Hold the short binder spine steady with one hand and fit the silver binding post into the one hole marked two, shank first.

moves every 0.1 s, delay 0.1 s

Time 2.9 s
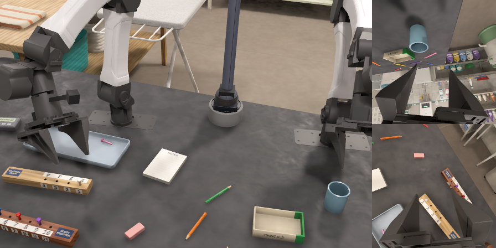C537 R436649416527581448434476428075 L590649409483573433584475451075

hold
R499501500500499500500 L496500500500501500500
R497502501501498500500 L489501500501502501500
R493503503502496499500 L477502500502504502500
R488504504502494498487 L463502499502507503485
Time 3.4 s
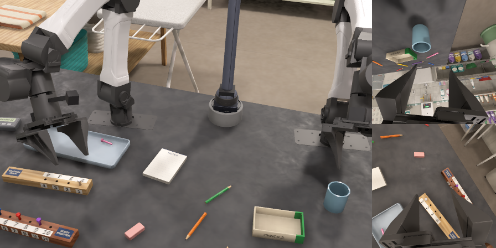C537 R435649416528582449436477427075 L587650409481573435583476449075

R485505506503492498500 L451502500502509503500
R482506508503490498500 L441503502502511504485
R480507509504489497500 L436503504502511504500
R480506509504489497500 L435502505502511504487
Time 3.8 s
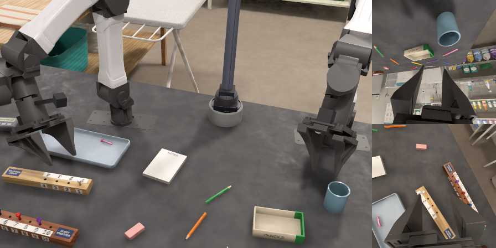C537 R429652418535583456443482420062 L568651410470574440576481438045

R480506510503490497500 L436501507502511504500
R480507510503490497500 L435500508502511504500
R480508510503489496500 L434501509502511504500
R480509510503489497500 L435502510502510504500
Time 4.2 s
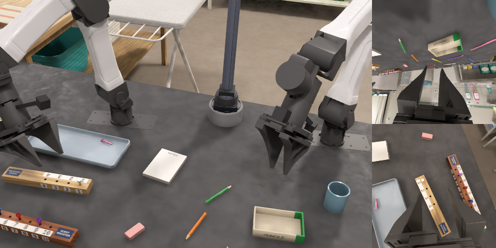C537 R421654422543583465453488412062 L544651413458574448567487427032

R480511510503490498500 L436503511501510504500
R480513509503490498500 L436503511501510504500
R481515508503490498500 L435503510501510504500
R482515507502491498500 L434503510501509504500
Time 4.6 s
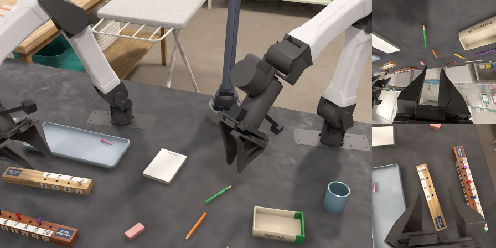C537 R414658425550583474465493407062 L520653417448573456556491418032

R485515507502492498500 L435505511501509504500
R487514506502493498500 L435506513501509505500
R489513506501495499500 L435507513501510505500
R492511505501496499500 L436508513501509505500
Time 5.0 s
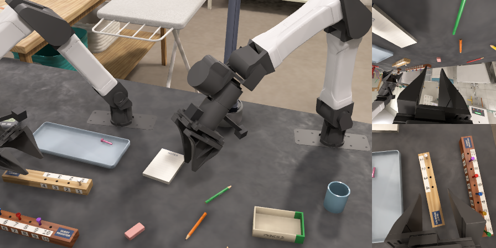C537 R409663427555582481474496404062 L496654421439570464546495412032

R494509504 L435508514501509505500
R496507502501497500500 L437508513501509505500
R498504502500498500500 L442508513501509505500
L447508512500508505500
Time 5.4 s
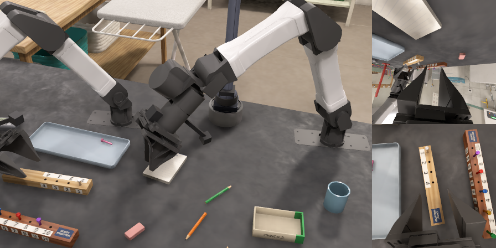C537 R406666428555582484477496403062 L472657426431567472536498407032

R500501501 L456507510500507504500
L464505508499506504500
L473504506499505503500
L481503504500504502500
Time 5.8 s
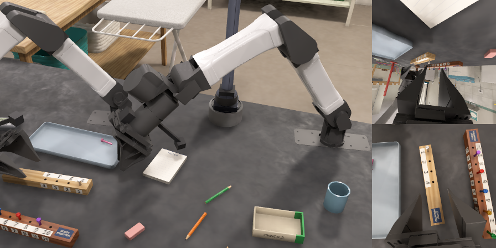C537 R406666429556581484477496403062 L457659429425563478529500404032

L488502503
hold
hold
L500502502500501500500
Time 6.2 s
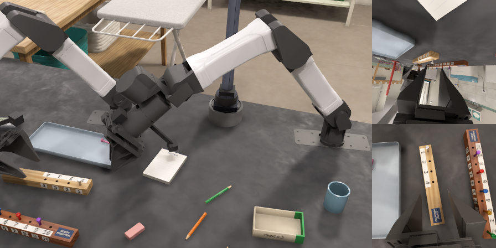C537 R406666429556581484477496403062 L453660430424562479527500404032

hold
L500502501
hold
R501503501501500499500 L499500501
R503507500502500499500
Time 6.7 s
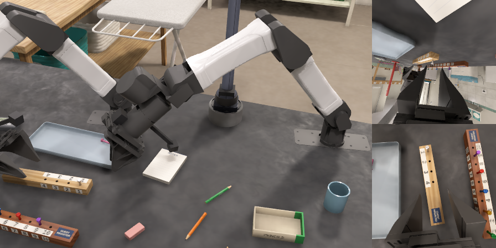C537 R406666429556581484477496403062 L453660430424562479526500404032

R505512500503500498500
R507517500504500498500
R509519499504500497500
R510518499504500497494
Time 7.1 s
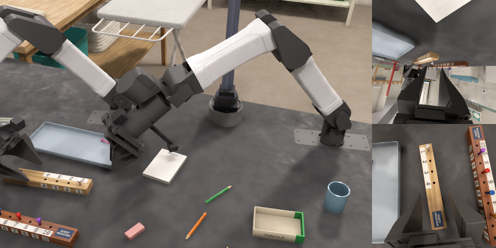C537 R408670429558581486477500403062 L453660430424562479526500404032

R508514499504500498500
R506509500504500498500
R504506500
R502503500502500499500
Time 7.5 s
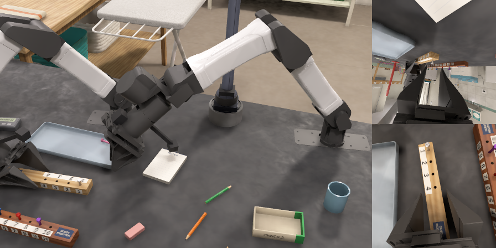C537 R411675428560579490477505403056 L453660430424562479526500404032

hold
R500501500501500500490
hold
R500501501501500500460
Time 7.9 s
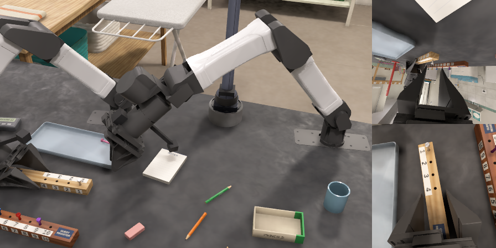C537 R412675428561579491478506403046 L453660430424562479526500404032

R500501501501500500460
R500501500501500500490
R500501500501500500490
R499502501501500500490
R502502501501499500500
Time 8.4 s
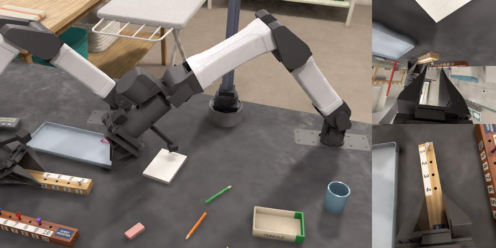C537 R412675428561579491478506403035 L453660430424562479526500404032

R506502501501497500500
R511502502501495500500
R516503504500493500500
R519503505500493501500
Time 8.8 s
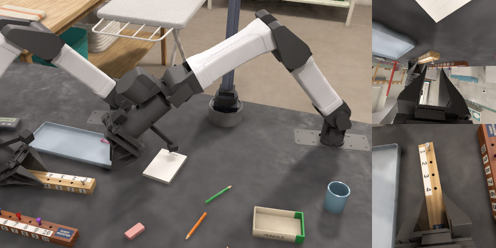C537 R414675428562578493481506402035 L453660430424562479526500404032

R520503505501492501500
R517503504501493501500
R512503503501493501500
R507503503
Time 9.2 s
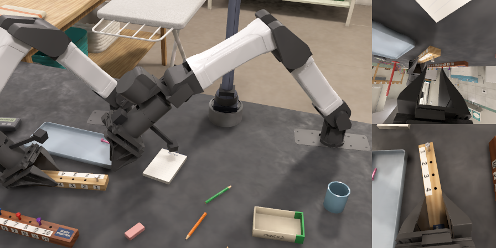C537 R421675429562578498489506401035 L453660430424562479526500404032

hold
hold
R500503502500498502500
L496503500
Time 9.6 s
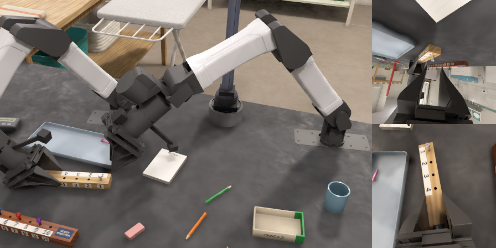C537 R423675429563578500491507401035 L453660430424562479526500404032

L492506499500501501500
L488509498
L484512498500501502500
L483513497501501502500
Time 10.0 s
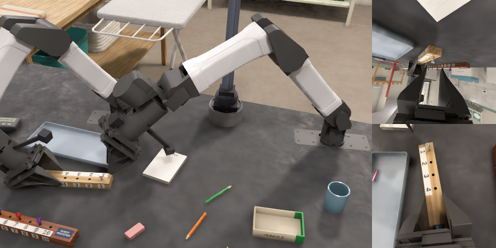C537 R423675429563578500491507401035 L450663429424561480526501403032

L483512497
L485510498501500502500
L489508498
L492506500501500501500
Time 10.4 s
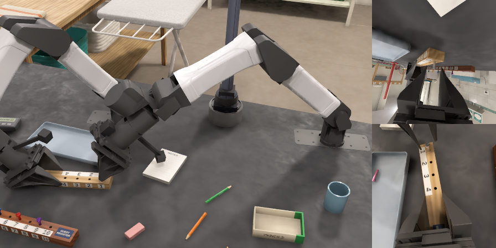C537 R423675429563578500491507401035 L444667428422560480526502403032

L494504499501500501500
hold
L498502501501500501500
hold
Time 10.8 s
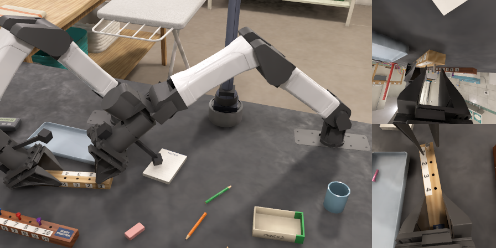C537 R423675429563578500491507401035 L443668428422559480526502403032

hold
hold
L499500501501500500468
hold
hold
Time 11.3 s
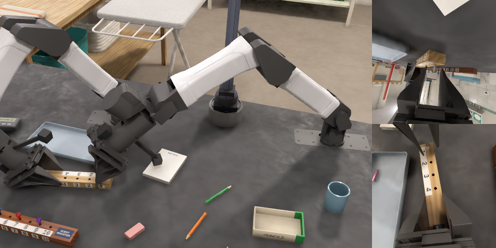C537 R423675429563578500491507401035 L443668428422559480526502403032

hold
L500502501
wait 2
L500498502
L500494502
L500489501
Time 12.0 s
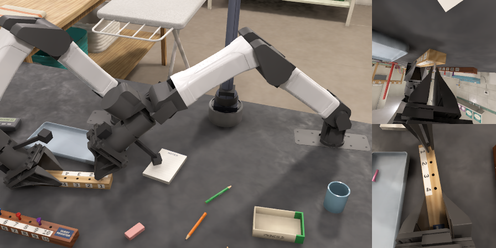C537 R423675429563578500491507401035 L442667428422559480526502403009

L500484501
L499483501
L498485502
L492488502501500501500
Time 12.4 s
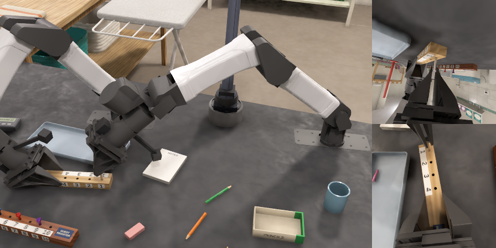C537 R423675429563578500491507401035 L442663428422560481526502403009

L487492502
L484499502
L485504502
L490506502
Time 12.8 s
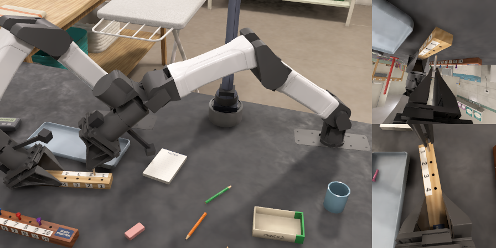C537 R423675429563578500491507401035 L438660428421558481526503403009

L494507501
L497508500
L499507500
hold
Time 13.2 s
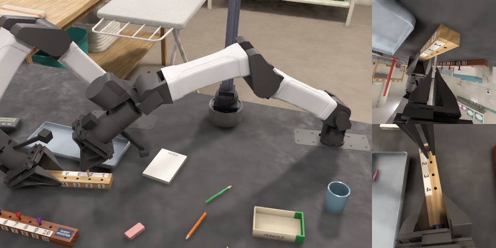C537 R423675429563578500491507401035 L435661429421559481525503403009

hold
hold
L502504498
L503504497
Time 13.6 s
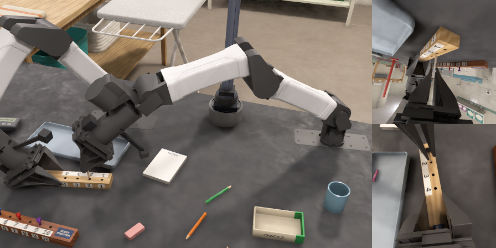C537 R423675429563578500491507401035 L435662429421559481525503403009

hold
L501501499
hold
L501501500
hold
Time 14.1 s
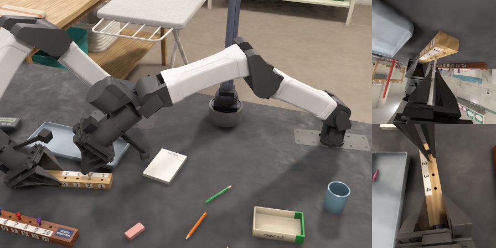C537 R423675429563578500491507401035 L435663428421559481526503403009

hold
hold
L502500500
hold
hold
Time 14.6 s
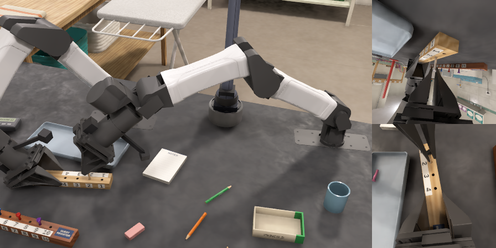C537 R423675429563578500491507401035 L435663428421559481526503403009

L502501500
L502502500
L502503501
L502504500
L502504500
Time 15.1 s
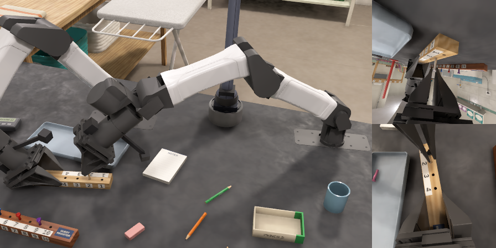C537 R423675429563578500491507401035 L435664428421558481526503403009

L502503500
hold
hold
hold
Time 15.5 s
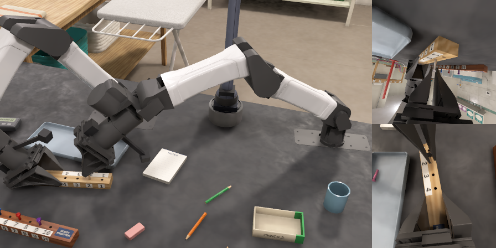C537 R423675429563578500491507401035 L435665428421558481526503403009

L502503500
L502505500
L503506500
L503507500
L503507500
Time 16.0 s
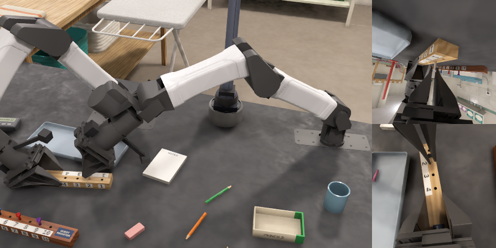C537 R423675429563578500491507401035 L435666428421558481526503403009

L503506500
hold
hold
L503505500
L502506500
L502506500
hold
L502506500
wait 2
L502505500500500499524
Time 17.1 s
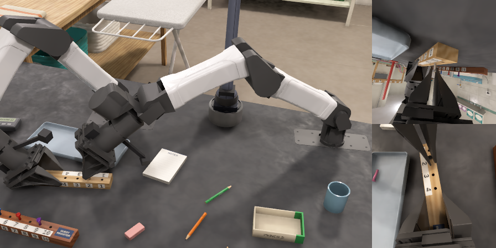C537 R423675429563578500491507401035 L435668428421558481526503403009

R498503501500498501527 L502504500
hold
L501501499500500499500
hold
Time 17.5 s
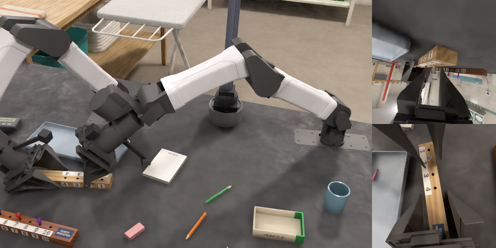C537 R423676429563578500492506401062 L436668428421558481526503403033

hold
L502499500
R498501501500499501500 L505496500
R496498501497499503500 L510491501
